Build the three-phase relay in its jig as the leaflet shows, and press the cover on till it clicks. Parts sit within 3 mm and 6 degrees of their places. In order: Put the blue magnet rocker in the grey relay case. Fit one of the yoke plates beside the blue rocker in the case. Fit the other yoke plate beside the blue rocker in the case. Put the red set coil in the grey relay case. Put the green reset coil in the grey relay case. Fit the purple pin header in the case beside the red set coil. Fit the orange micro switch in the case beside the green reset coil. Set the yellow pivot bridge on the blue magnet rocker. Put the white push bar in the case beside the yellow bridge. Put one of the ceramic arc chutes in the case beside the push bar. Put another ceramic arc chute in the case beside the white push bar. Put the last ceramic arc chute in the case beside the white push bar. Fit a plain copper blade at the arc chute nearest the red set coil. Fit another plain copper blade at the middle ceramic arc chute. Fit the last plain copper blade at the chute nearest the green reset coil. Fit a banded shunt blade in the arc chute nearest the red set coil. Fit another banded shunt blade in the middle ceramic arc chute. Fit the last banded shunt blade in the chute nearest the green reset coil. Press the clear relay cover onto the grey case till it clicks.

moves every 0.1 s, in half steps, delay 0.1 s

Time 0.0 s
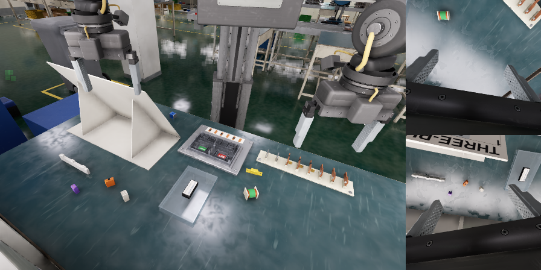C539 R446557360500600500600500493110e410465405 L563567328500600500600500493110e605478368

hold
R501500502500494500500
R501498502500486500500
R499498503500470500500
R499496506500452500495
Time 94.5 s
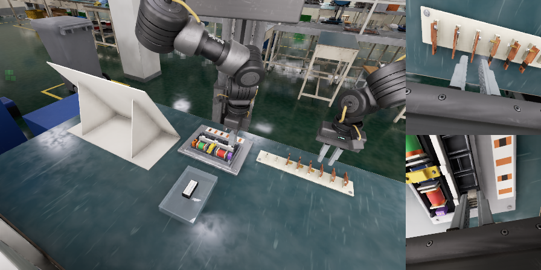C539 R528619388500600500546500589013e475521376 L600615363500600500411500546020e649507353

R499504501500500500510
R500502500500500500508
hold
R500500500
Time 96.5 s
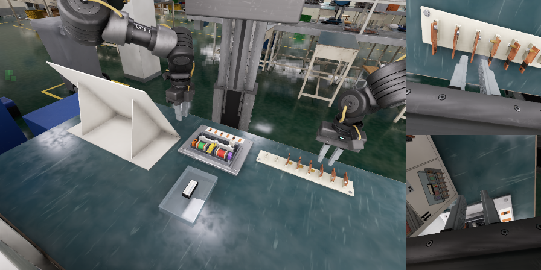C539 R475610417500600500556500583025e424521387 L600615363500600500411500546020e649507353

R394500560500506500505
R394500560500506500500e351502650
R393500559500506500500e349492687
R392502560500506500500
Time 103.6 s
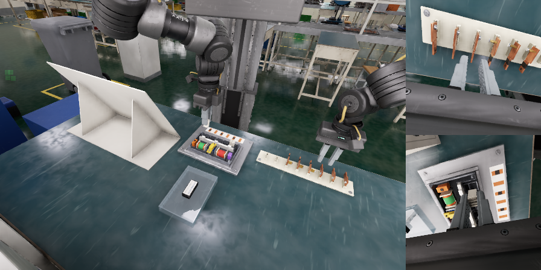C539 R508606398500600500549500587013e458514373 L600615363500600500411500546020e649507353

R558524470500496500500
R531524485499496499500
R508518494
hold
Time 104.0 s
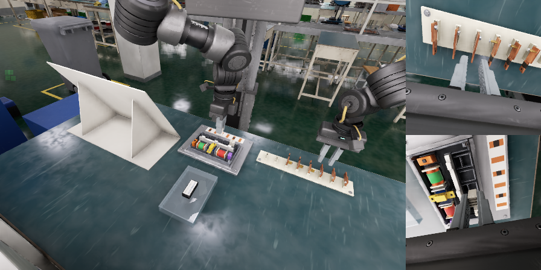C539 R517611394500600500546500589013e465517374 L600615363500600500411500546020e649507353

hold
hold
hold
R501510501
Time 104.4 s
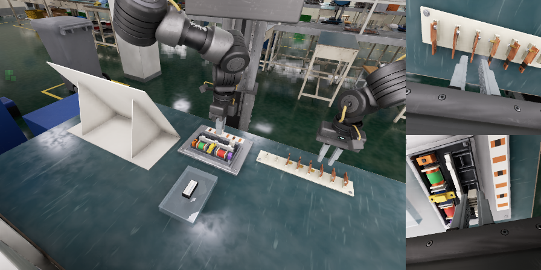C539 R516611394500600500546500589013e465517374 L600615363500600500411500546020e649507353

R499520501
R497528503
R497528500
R500524500
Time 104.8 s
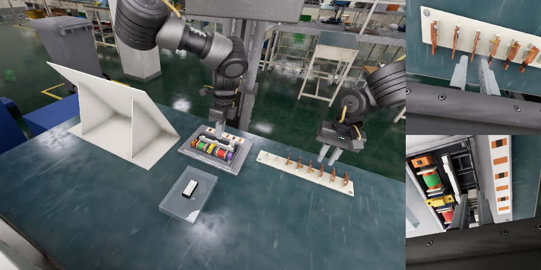C539 R516615394500600500546500589013e464520375 L600615364500600500411500546020e649507353

R500518500
R500510500
hold
hold
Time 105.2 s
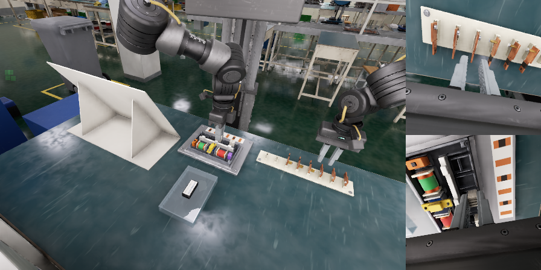C539 R516618394500600500547500589013e464522376 L600615363500600500411500546020e649507353

hold
R500504500
R500510500
R500510500
R499504501500500500510
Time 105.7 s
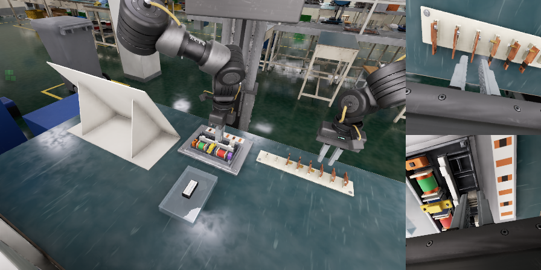C539 R516619394500600500546500589013e464523376 L600615363500600500411500546020e649507353

R500500500500500500508
hold
R500500500
R499498501
R499488501e505488494
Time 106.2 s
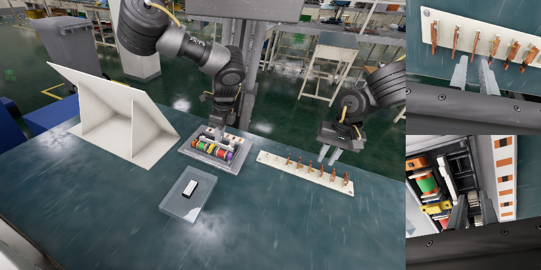C539 R516619394500600500546500589021e464523377 L600615363500600500411500546020e649507353

R499476501
R490460507
R478452518500500500503
R450462541
